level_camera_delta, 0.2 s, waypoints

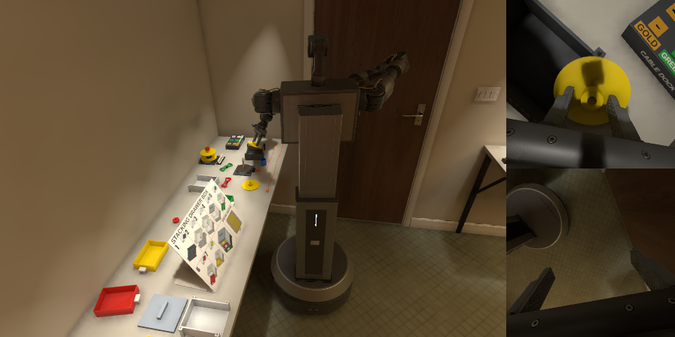R 550 839 1702, 0 100 0, 47 0 88, 110. L -65 1024 1923, -44 88 -19, -41 -1 91, 48. Base. Camera 1068, -4 54 84, 100 8 0

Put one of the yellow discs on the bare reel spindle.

R500500500500500500500 L500500500500500500500 B500500500
